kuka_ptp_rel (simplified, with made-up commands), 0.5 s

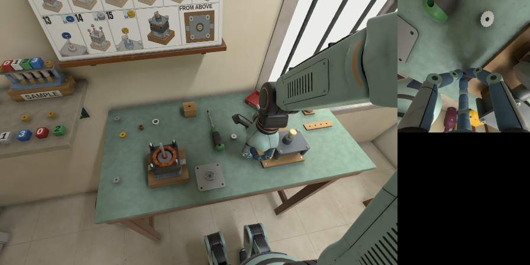R joints 7 0 131 2 38 72, 310 -42 35, -1 0 -100, 16 -99 0, 9, tips 0 -11 146, 13 7 147, -11 6 147. Torso joints 150. Base. Camera 54 196 571, 57 -12 -81, -20 -98 0

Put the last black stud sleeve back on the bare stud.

PTP_REL {A1 1.37, A2 -2.92, A3 -0.92, A4 1.71, A5 3.84, A6 -2.53}
GRIP(0.0)
